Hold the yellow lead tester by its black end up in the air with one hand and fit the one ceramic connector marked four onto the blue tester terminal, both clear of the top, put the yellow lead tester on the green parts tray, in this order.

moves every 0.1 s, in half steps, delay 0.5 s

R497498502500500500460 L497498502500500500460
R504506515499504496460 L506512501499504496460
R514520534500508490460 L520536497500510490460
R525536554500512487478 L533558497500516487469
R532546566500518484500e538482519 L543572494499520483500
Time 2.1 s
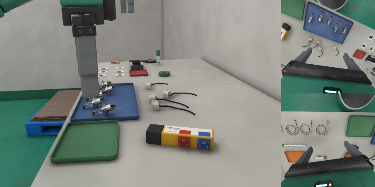C518 R484522340500600500474500597110e408486289 L492498492499600500474500597110e419455548

R535548574500520480500e546490523 L547580491498522481500
R534550575500520480500 L547580491497524480500
R534550575501518479500 L547580491498524478500e514548502
R537548576501518479500 L548580493498522478500e515546496
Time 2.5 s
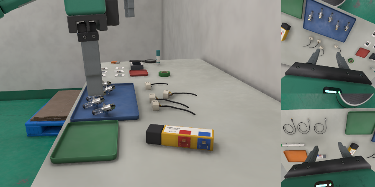C518 R488527347507600500480501598065e411484291 L497505491505600500481501598045e421459549

R537550576501520479500 L548580490498522478500e513552497
R537550576500520480500 L548578490498524478500e515558496
R537548576500520480500 L547578491498524478500e515556493
R535548574501520479500 L548580493498522478500e514556489
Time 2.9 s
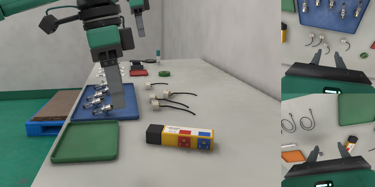C518 R496539363520598497495504600065e422481297 L508524489519598496499504600045e425469550

R536546571501518479500 L547576491498522478500
R534544570500518480500 L544572488498522478500
R529536559499514483500 L537560492499518483500
R520528545500510487500e543506555 L528546496499514488500
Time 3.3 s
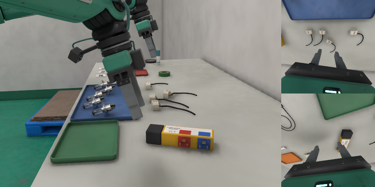C518 R505550380534594493511504599065e437477308 L519542486533594491517504598045e428481549

R511516527501508492500 L516524498498508491500
R503504513 L504508499
R498498504
hold
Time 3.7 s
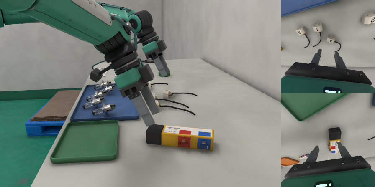C518 R513561395545588487524502597065e451478323 L529559484544589484533501594045e430493546

hold
hold
hold
hold
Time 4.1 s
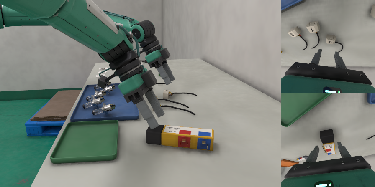C518 R514563398548587486528500596065e454479328 L532562484546587482537500593045e430496545

R496496501 L494496502
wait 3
R498522501 L495526504
R500546503500500497500 L492552506
R500552503 L495558507e499532496
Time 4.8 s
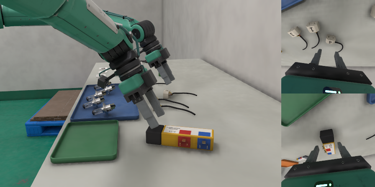C518 R514563398548587486528500596065e454478327 L531562484546587482536500593045e430496546

R498542501 L497548505e503524490
R497522500e507520505 L496526501
hold
hold
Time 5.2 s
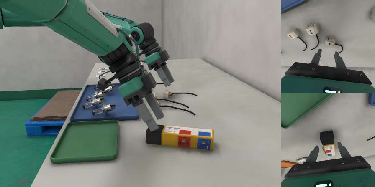C518 R514568399548587486528500596065e455481328 L531568485546587482537500593045e430499546

R498496501500498500470 L498496501500500500476
hold
hold
L496498501
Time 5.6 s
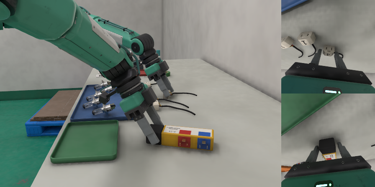C518 R514575399548586486528500596065e456485329 L530575485546587482536500593045e430502545

hold
hold
hold
R497470502 L498480501
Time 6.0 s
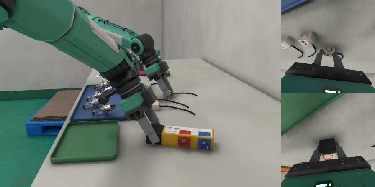C518 R515575399548586486527500596048e456485329 L531575485546587482536500593035e430502545

R497444502 L498462501
R498444504500490500500 L497446500
R497458505499478498500 L496438498
R497470505499472498500e485486481 L500434490
R495474507502468499500e484488482 L503436478500502500500
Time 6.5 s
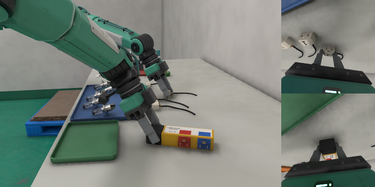C518 R514574399548587486527500596048e455485328 L530575485546587482536500593034e430501545

R495478507502466499500 L510444461e514476466
R493478508500466500500 L514458450e520484451
R492478509500466500500 L515474442e521492443
R489478509500464500500 L516488436500502497500e523504439
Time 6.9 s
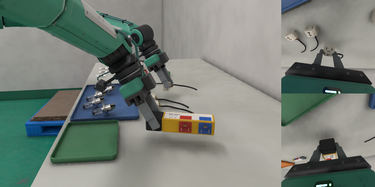C518 R514564399550586492516500599048e452481324 L531563485546587482536500593034e430495546

R489476509502466499500 L518490435e521508436
R487476510500466497500 L518492435e518506430
R483484511499466498500 L516498436500502500500e518516425
R483482511500466500500e492500496 L518494435e515512422
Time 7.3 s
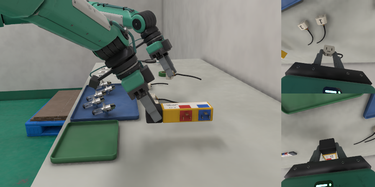C518 R513559401550587505490500600048e447479318 L534552475546587481537500593034e434491537

R482482509500466500500e486502486 L518494435e511512417
R480484510502466499500e486504486 L518494435e509514411
R479486512502466499500 L515494435499502498500e508516407
R479486512500466500500e492500493 L518494435
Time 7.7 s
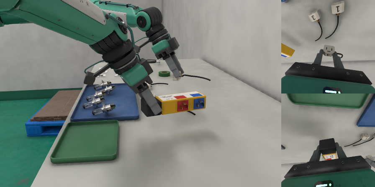C518 R511555402547586518464500593048e443478314 L538551460546587481538500592034e438492523

R476490511500466500500 L519494437
R476492511500466500500 L513494439500500497500
R477490510502466499500 L503492465
R477492510502468499500
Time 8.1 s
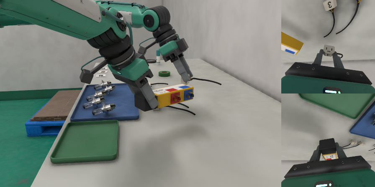C518 R507552405540586530440500580048e440477311 L543551445546587480539500592034e440494505

R485494510500480500500
hold
hold
R497498500502500499500
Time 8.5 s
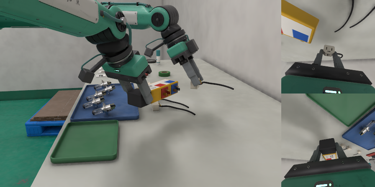C518 R503551407531587539421500561048e438479309 L547550431546586480540500591034e438497485

hold
R497496502
hold
hold
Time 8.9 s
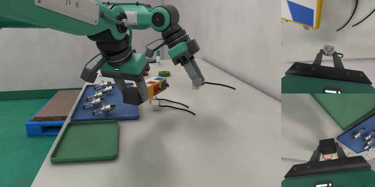C518 R501550408525587543414500551048e437480308 L547550432546586480540500592034e438497485

L492496503
R497496502 L491496505
hold
hold
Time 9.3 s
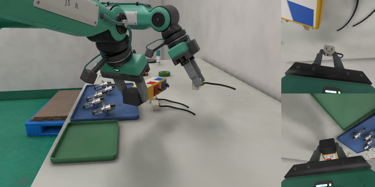C518 R501550408526586543414500551048e437480308 L547550432546586480540500592034e438497485

hold
hold
R496496501500496500500 L474496493500502500500e503512523
R494496502500494500500 L449496484e509506557
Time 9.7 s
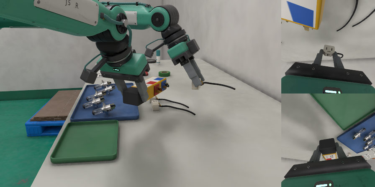C518 R500550408526586543414500551048e437480308 L547550432547586480540500592034e438497487

R492496506500492500500 L437496481500502500500e507494558
R491496505500490500500 L433496479500504503500e501490547
R491496502500490497500 L443496479
R491498502500492497500 L456496483
